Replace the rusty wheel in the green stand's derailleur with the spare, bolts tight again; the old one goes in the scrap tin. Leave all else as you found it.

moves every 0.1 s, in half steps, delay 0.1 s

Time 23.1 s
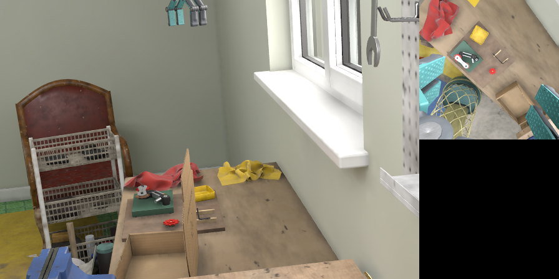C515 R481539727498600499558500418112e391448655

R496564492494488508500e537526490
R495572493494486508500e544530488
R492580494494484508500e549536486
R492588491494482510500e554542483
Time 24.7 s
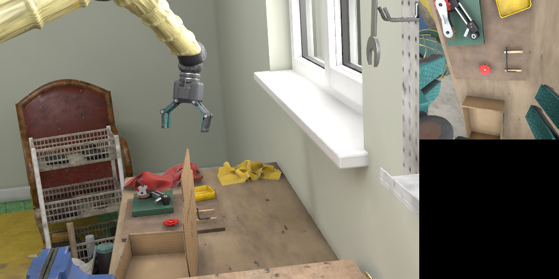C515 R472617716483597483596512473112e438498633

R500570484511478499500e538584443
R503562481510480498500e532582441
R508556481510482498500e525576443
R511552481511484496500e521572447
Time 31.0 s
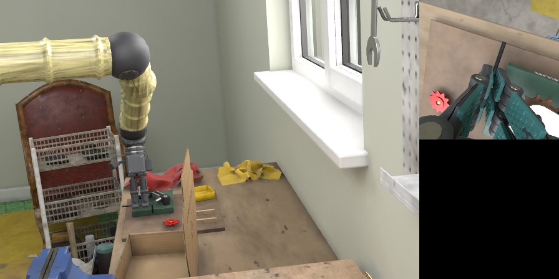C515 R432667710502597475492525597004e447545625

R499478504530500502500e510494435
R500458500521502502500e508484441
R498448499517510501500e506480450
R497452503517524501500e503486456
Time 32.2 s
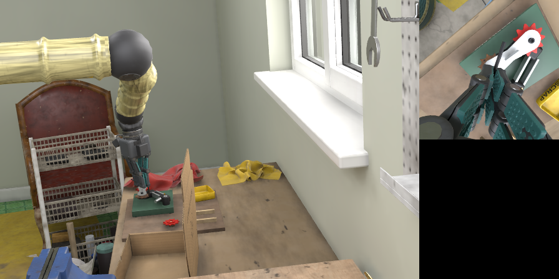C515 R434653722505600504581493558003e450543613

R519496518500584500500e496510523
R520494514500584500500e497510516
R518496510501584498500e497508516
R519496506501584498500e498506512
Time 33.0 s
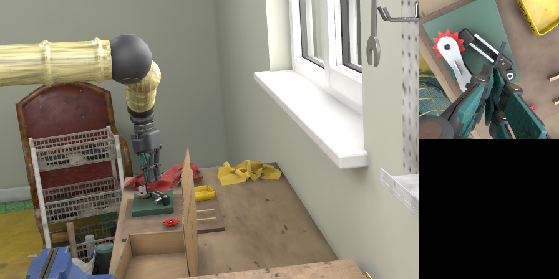C515 R442652727505600496578494438003e449546619

R508496491498586499500e501504490
R502498488500586500500e501504493
R500496487501584498500e502502488
R497498485501582498500e503506484
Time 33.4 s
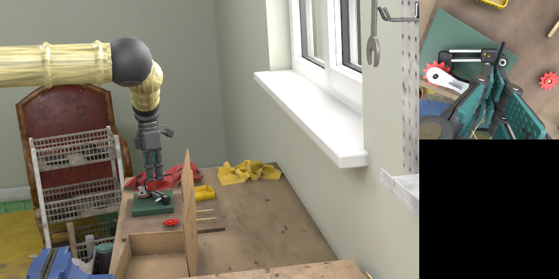C515 R444651725501600493524493403003e449547618

R493500484500582500500e503506481
R491504482500580500500e502508479
R492508485500568500500e501510483
R493508489500550500500e501506483
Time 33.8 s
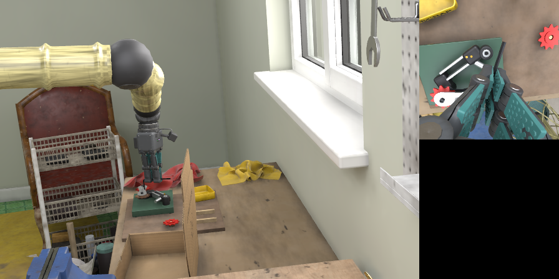C515 R443651721498600494463493407003e449548614

R495504493500526500500
hold
hold
hold
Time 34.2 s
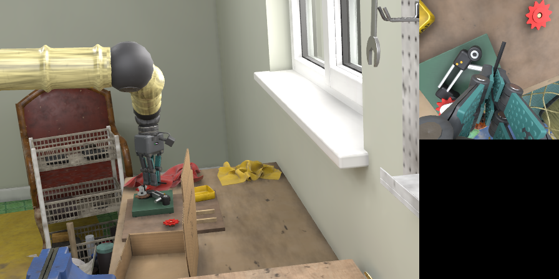C515 R442652720496600494442493419003e450549612

R500500500500502500500
R497500497500512500500
R491500495502522501500
R490500494502526501500
R490500494502526501500e501508480
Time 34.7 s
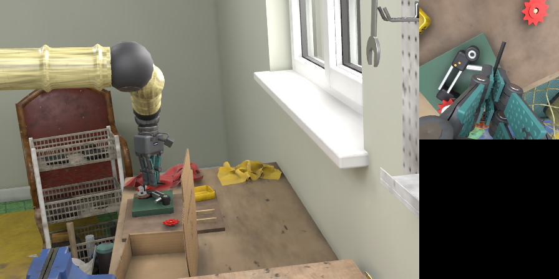C515 R441652719495600495436493424003e450549611

R491500495502526501500
R490502494502526501500
R488502495502526501500
R488502495502524501500
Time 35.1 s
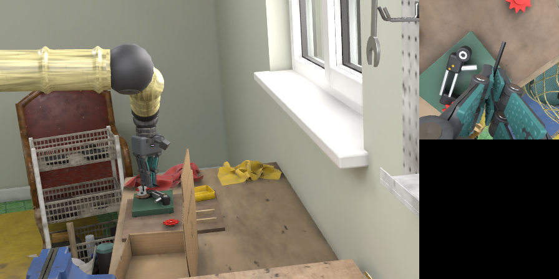C515 R439652718493600497422493438003e450550608

R495502496502514501500
hold
R500502500
R499504502
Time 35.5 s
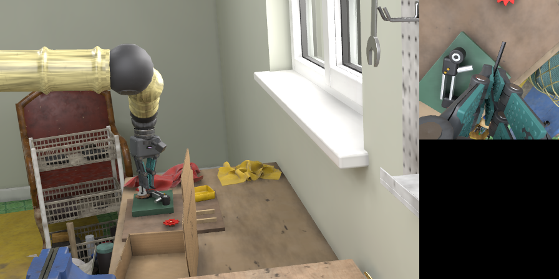C515 R438653717492600499415493447003e450550606

hold
R500500500
hold
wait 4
R496498502
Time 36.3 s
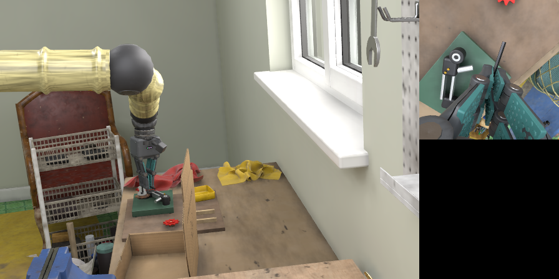C515 R438653717492600499415493447003e450550606

R494496500
R496498502
hold
R497502500
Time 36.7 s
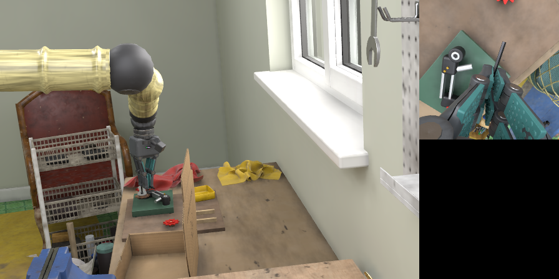C515 R438653717492600499415493447003e450550607

R499504502500496500500
R503504503500488500500
R503502503500484500500
R502502501500494500500
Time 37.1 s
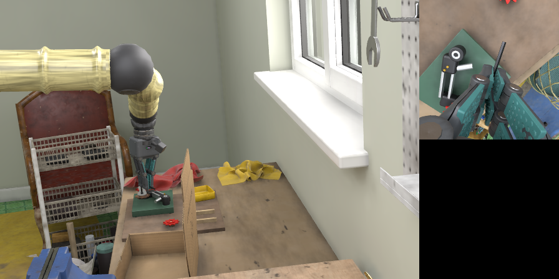C515 R438654717492600499418493444003e450550607

R497500500500508500500
R496500499500510500500
hold
hold
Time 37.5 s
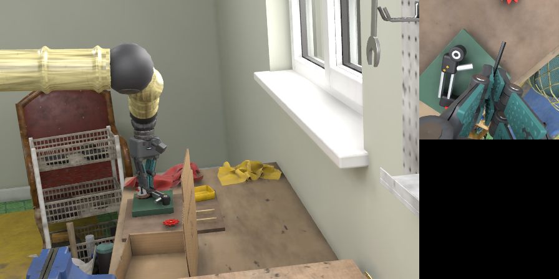C515 R438654717492600499417493445003e450550607

R503500503504482495500e500502500
R508500506508460491500
R512500513505438494500e499498510
R516498521501420498500e498500524
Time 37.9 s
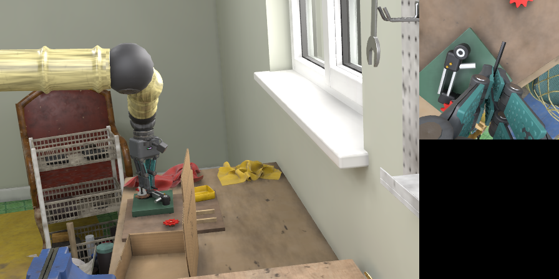C515 R438654718496600501426497433003e450549607

R515498526500412500500e497500531
R508498528501410498500e497498529
R502498528501408498500e496502533
R498500530500404500500e495500537
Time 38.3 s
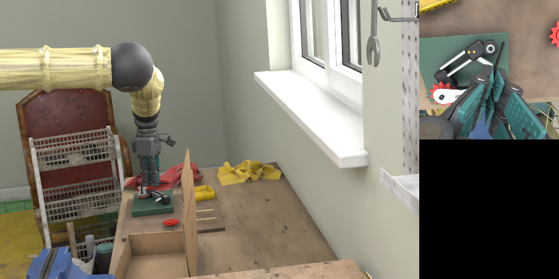C515 R441654723496600499481498402003e449549613

R494500529502402501500e495498530
R488500529502402501500e495498527
R482498527500400500500e494496532
R478498523500398500500e495498525
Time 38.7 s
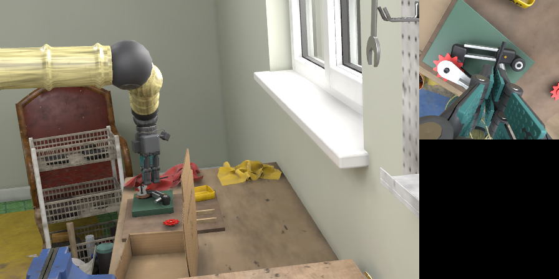C515 R440654729498600497552499415003e448549621

R475498518502398501500e496496520
R471498512502398501500e497494516
R468498507500396500500e497494516
R467500501499394502500e498494512
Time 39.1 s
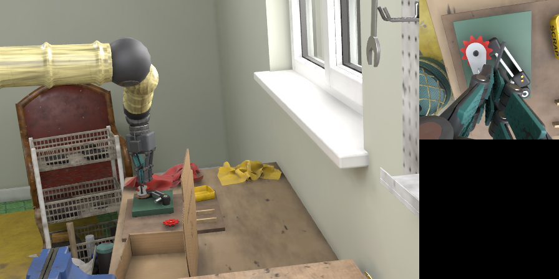C515 R435654733501600497597498476003e447548625

R470500495499396502500e500492503
R471498488500398503500e502490494
R475498484500400503500e503492487
R478498479499402502500e504492483
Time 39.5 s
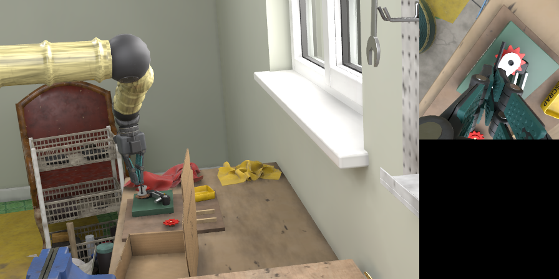C515 R428654732503600498585498553003e447546626

R481500476500404500500e504488483
R488500474497406500500e504486483
R492500472499408502500e505488475
R498500472499412502500e505486475
